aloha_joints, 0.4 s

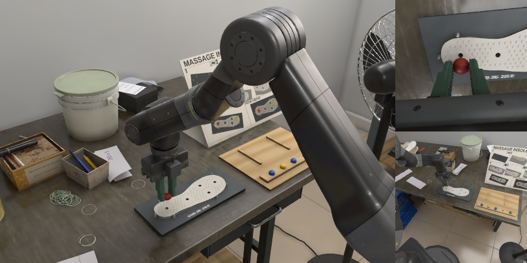R joints -30 53 70 0 57 13, 603 240 817, 0 0 -100, 30 -96 0, 22. Torso joints 405. Base. Camera -169 473 1473, 80 -33 -51, -38 -93 0
[-0.526, 0.933, 1.220, 0.001, 0.988, 0.225, 0.20, 0.405, 0.000, 0.000, 0.000]

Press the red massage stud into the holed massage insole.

[-0.527, 0.979, 1.226, 0.001, 0.937, 0.226, 0.00, 0.405, 0.000, 0.000, 0.000]
